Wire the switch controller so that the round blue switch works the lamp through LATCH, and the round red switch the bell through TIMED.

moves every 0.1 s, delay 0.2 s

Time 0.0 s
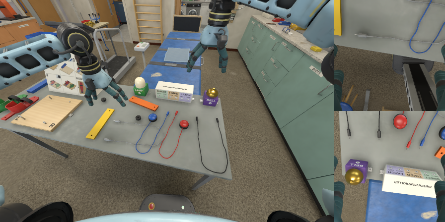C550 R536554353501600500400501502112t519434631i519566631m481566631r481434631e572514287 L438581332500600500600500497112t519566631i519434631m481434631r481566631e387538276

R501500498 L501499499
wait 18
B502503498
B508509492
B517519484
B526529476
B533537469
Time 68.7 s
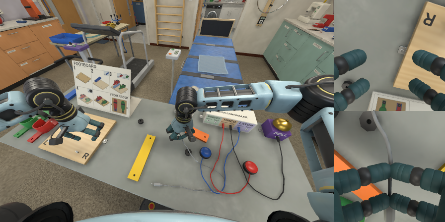C550 R514617313500600500404500472000t519495609i519507609m481507607r481494607e586545294 L421603303500600500400500502044t519530614i519470614m481470614r481530614e372552244

R509518529500536500500e471452501
R508522526501527500500e461447502
R508525526e465465503
R507529524
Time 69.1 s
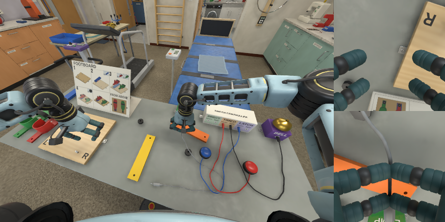C550 R517621323500600498401500516000t519495609i519507609m481507607r481494607e584541295 L420602303500600500400500502044t519530614i519470614m481470614r481530614e372552244

R505535521
R503540519501501500500
R502542517
R501538516
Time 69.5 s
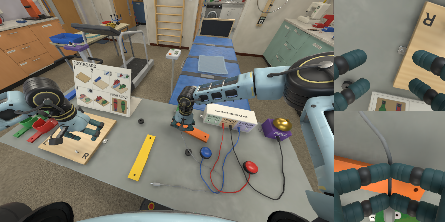C550 R519630331500600499404500527000t519495609i519507609m481507607r481494607e575534296 L421602303500600500400500502044t519530614i519470614m481470614r481530614e372552244

R502528515
R502517512
hold
R502503503t500513488i500481481m500485486r500515485
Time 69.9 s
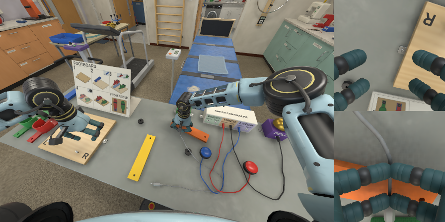C550 R519642336501600499404501527000t519495609i519507609m481507607r481494607e571543299 L421602303500600500400500502044t519530614i519470614m481470614r481530614e372552244

Rt500511491i500484486m500488490r500512490
Rt500508494i500488491m500492494r500508494
hold
hold
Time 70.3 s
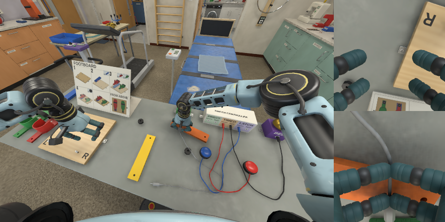C550 R519643338500600500404500527000t519495609i519507609m481507607r481493607e570545299 L421602303500600500400500502044t519530614i519470614m481470614r481530614e372552244

R498498507494500502500
R497497514489500503500
R497497517489500504500
R499498514
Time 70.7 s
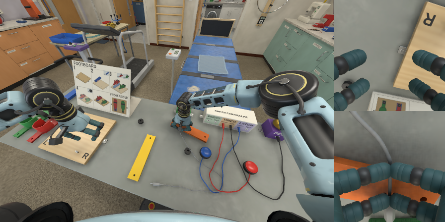C550 R519643339500600498404500527000t519495610i519507610m481507607r481493608e570545299 L421602303500600500400500502044t519530614i519470614m481470614r481530614e372552244

R501499511
R502499509
R503499507
R503499506
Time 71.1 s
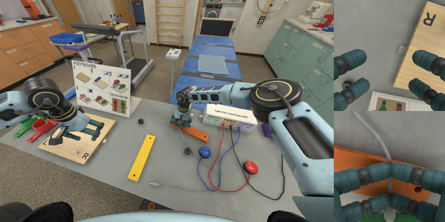C550 R518642343497599489404500527000t519495610i519507610m481507607r481493608e567551300 L421602303500600500400500502044t519530614i519470614m481470614r481530614e372552244

hold
hold
hold
hold
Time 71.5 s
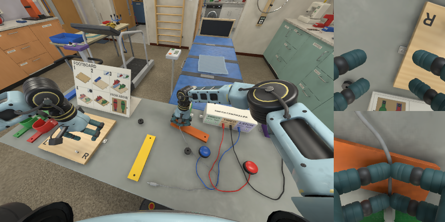C550 R519642345497599489404500527000t519495610i519507610m481507607r481493608e566552300 L421602303500600500400500502044t519530614i519470614m481470614r481530614e372552244

R502499502
R503499504
R503500506t500509492i500487489m500491492r500509492
R504500508t500511491i500485487m500489490r500512490
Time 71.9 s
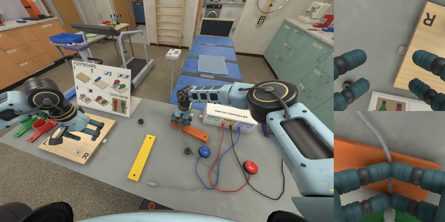C550 R519642346497599489404500527000t519495610i519507610m481507607r481493608e566552300 L421602303500600500400500502044t519530614i519470614m481470614r481530614e372552244

R504500508t500512489i500483484m500487488r500514487
R504499507t500513488i500481482m500485486r500515485
R503499506t500514486i500479479m500483483r500517483
Rt500515485i500478477m500482481r500518481
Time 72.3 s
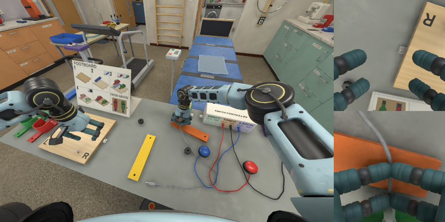C550 R520642348497599489404500527000t519495609i519507609m481507607r481493608e565553301 L421602303500600500400500502044t519530614i519470614m481470614r481530614e372552244

hold
hold
R502499502
hold
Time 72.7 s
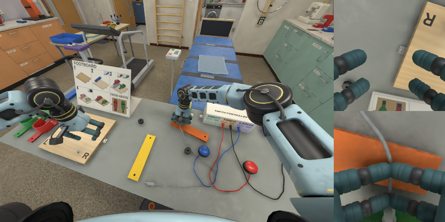C550 R520642349497599489404500527000t519495609i519507609m481507607r481493608e565554301 L421602303500600500400500502044t519530614i519470614m481470614r481530614e372552245

hold
R502499501
R501499500499500500500
Rt500509490i500484484m500487488r500513487
Rt500498497i500498495m500499497r500501497
Rt500489499i500509499m500509501r500491501
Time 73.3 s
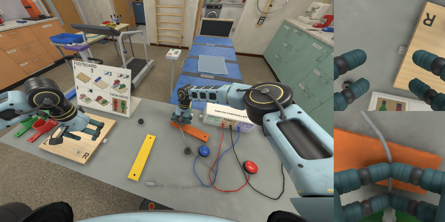C550 R520642349497599489404500527000t519495609i519507609m481507607r481493608e565554301 L421602303500600500400500502044t519530614i519470614m481470614r481530614e372552244

Rt500488500i500511500m500511501r500489501
Rm500512503r500488503
R501500498m500506502r500493501
Rm500502501r500498501
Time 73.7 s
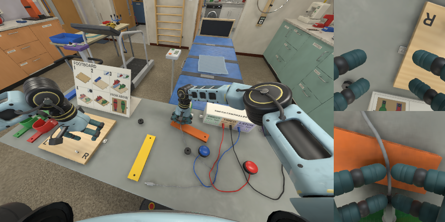C550 R520642349497599489404500527008t519487608i519512608m481512608r481488608e565554301 L421602303500600500400500502044t519530614i519470614m481470614r481530614e372552244

R501498498r500501500
R501494498t500501500m500499500
R500489498
R500481496
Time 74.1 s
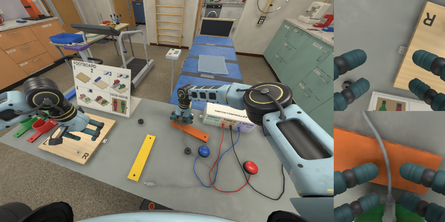C550 R520642348497599488404500527019t519482609i519517609m481518609r481482609e565554300 L421602303500600500400500502044t519530614i519470614m481470614r481530614e372552244

R499476492500499500500
R495479481501491500500
R490486468502480500500
R483492453502468500500
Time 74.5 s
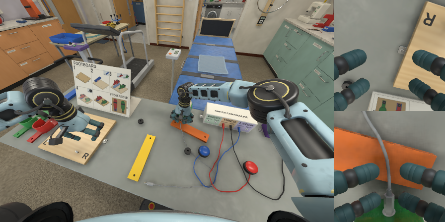C550 R520639348497599489404500527018t519483609i519518609m481517609r481483609e566551300 L421602303500600500400500502044t519530614i519470614m481470614r481530614e372552244

R479494442503460500500
R476495435502455500500
R475495432503452501500
R475496431502451501500
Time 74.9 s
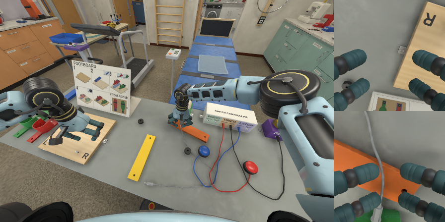C550 R515634336500600491400500501018t519483609i519518609m481517609r481483609e569544299 L421602303500600500400500502044t519530614i519470614m481470614r481530614e372552244

R475496430502451502500
R476496430502451502500e486486499
R476496430502451502500e482486499
R476496430501451502500
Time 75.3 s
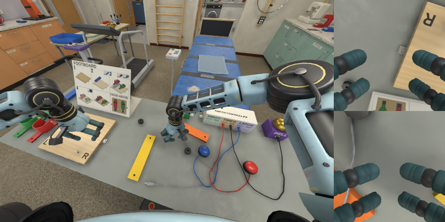C550 R508633316503600495412501452018t519483609i519518609m481517609r481483609e569538298 L421602303500600500400500502044t519530614i519470614m481470614r481530614e372552244

R475496430501451503500
R476499431500451503500
R477502434500454503500
R479509440500466503500
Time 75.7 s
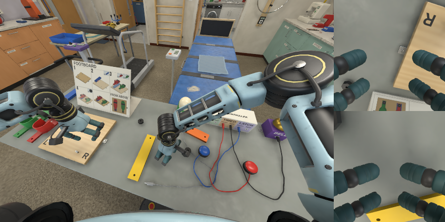C550 R501632297503600499443501418018t519483609i519518609m481517609r481483609e562534298 L421602303500600500400500502044t519530614i519470614m481470614r481530614e372552244

R482515447500480502500
R486518458
R490517469
R494512481
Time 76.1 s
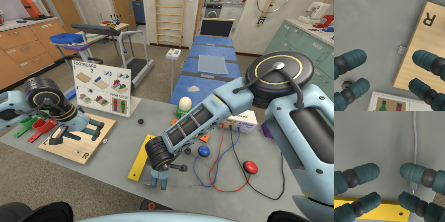C550 R493634276500600500487500401018t519483609i519518609m481517609r481483609e552535298 L421602303500600500400500502044t519530614i519470614m481470614r481530614e372552244

hold
hold
hold
hold
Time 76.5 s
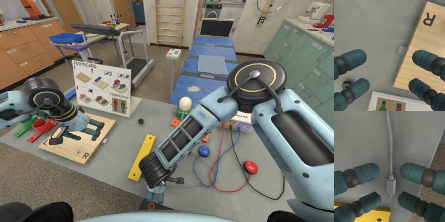C550 R491638268500600500489500401018t519483609i519518609m481517609r481483609e545539298 L421602303500600500400500502044t519530614i519470614m481470614r481530614e373552244

R500509498
R500518498
R500524498500501500500
R501523499e495519502
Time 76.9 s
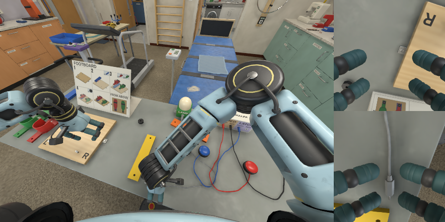C550 R490639268500600500489500401018t519483609i519518609m481517609r481483609e545539298 L421602303500600500400500502044t519530614i519470614m481470614r481530614e372552244

R501519499e500519503
R501516499e502520503
R501514499
R501512499
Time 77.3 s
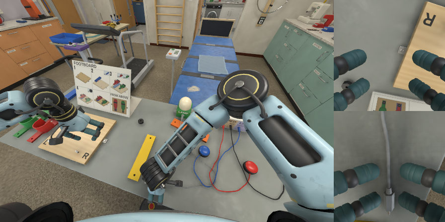C550 R490646268500600500488500401018t519483609i519518609m481517609r481483609e543544298 L421602303500600500400500502044t519530614i519470614m481470614r481530614e373552244

R501509499
hold
Rt500504500i500495500m500495500r500505500
Rt500504501i500496501
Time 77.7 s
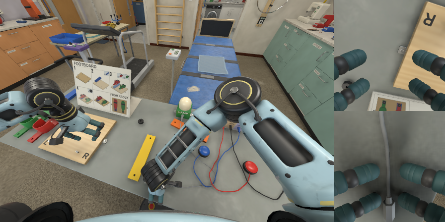C550 R490650268500600500488500401017t519484608i519517608m481517609r481483609e543549299 L421603303500600500400500502044t519530614i519470614m481470614r481530614e372552244

Rt500504501i500496501r500504501
Rt500504501i500496501m500496501r500504501
Rt500504501i500496501m500496501r500504501
Rt500504501i500496501m500496501r500504501
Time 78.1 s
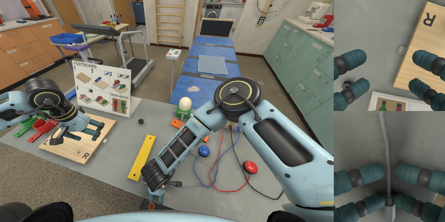C550 R490650268500600500488500401008t519488608i519513608m481512608r481488608e543549299 L421603303500600500400500502044t519530614i519470614m481470614r481530614e373552244

Rt500504501i500496501m500501501r500499501
Rt500504501i500496501
Rt500504501i500496501
Rt500504501i500496501
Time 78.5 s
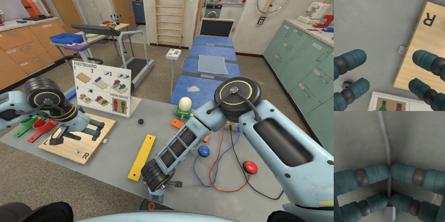C550 R490650268500600500488500401000t519493608i519508608m481510608r481490608e543549299 L421603303500600500400500502044t519530614i519470614m481470614r481530614e372552244

Rt500505501
Rt500501500i500499500
Rt500506495i500491493m500491494r500509494
Rt500511490i500483485m500483486r500517486
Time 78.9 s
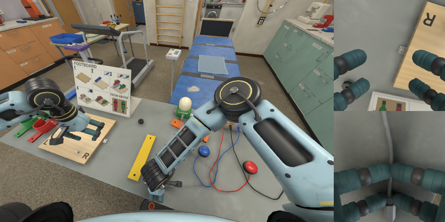C550 R490650268500600500488500401000t519496610i519508610m481511609r481489609e543549299 L421603303500600500400500502044t519530614i519470614m481470614r481530614e373552244

Rt500514486i500478478m500479479r500521479
Ri500479480m500482483r500518483
Rt500512489i500481483m500486488r500515487
Ri500481482r500515487
